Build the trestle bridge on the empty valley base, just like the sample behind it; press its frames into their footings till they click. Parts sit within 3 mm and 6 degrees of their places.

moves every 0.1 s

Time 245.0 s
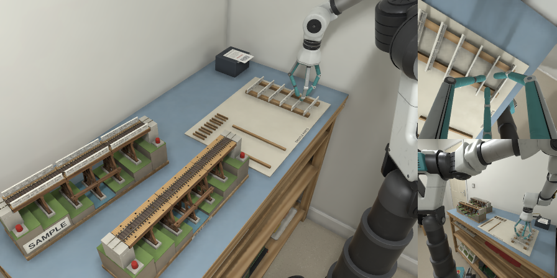C541 R591692534500600500579500439030t500487699i522513697m478513697e656562510

Ri504502503m497502503
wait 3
R499500499
R498502500
R497504501
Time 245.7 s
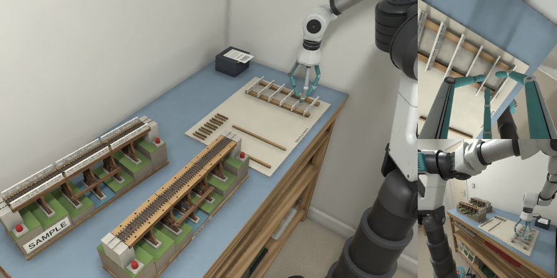C541 R590693534500600500579500439035t500487699i525515700m475514700e656562510

R496505501
R497505501
R498506500
R499506500
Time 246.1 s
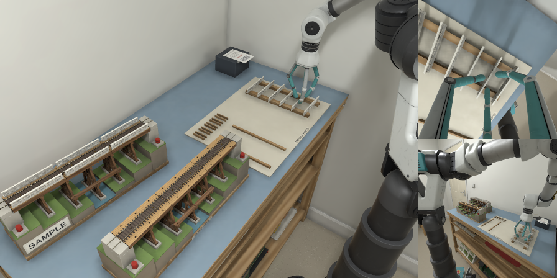C541 R590695534500600500579500439035t500487699i525514700m475514700e654563511

R499507499
R499507499
R500506498
hold
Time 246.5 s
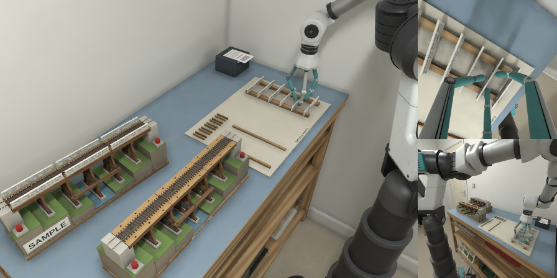C541 R590698534500600500579500439035t500487699i525515700m475514700e653565512

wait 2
R499499499
hold
Rt500503501i495497500m505497500
Rt500505500i496498501
Rt500506499i496498500
